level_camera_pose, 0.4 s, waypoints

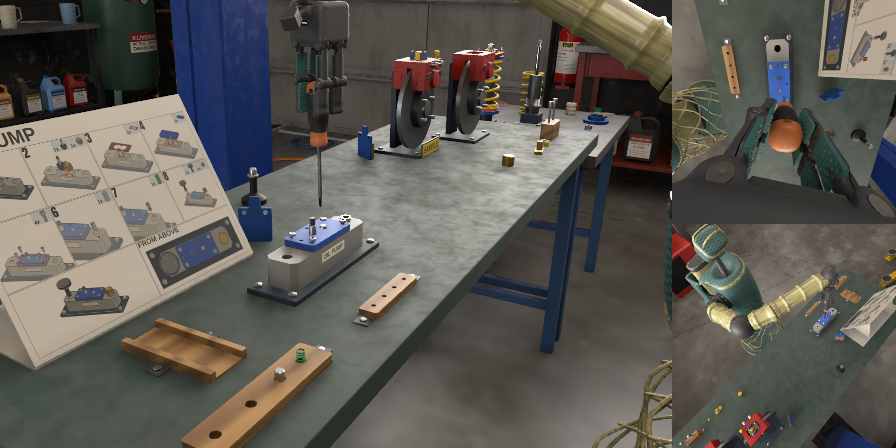R -25 181 1012, 0 100 -1, -65 0 76, 31. Camera 453, 0 36 93, 100 0 0
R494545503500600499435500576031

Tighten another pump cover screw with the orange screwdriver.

R492541494499600500413499550023
